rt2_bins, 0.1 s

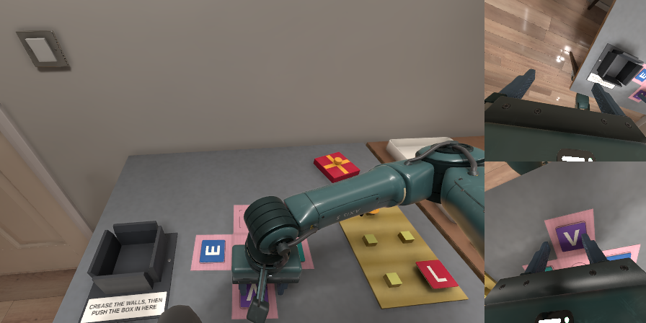R 281 -102 825, -1 0 -100, 23 97 0, 62. L 400 371 1034, -1 0 -100, 0 -100 0, 110. Base. Camera 112 -20 1304, 74 -18 -65, -24 -97 0

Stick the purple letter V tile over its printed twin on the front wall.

0 128 125 124 128 128 128 112 128 128 128 128 128 128 0 128 128 128
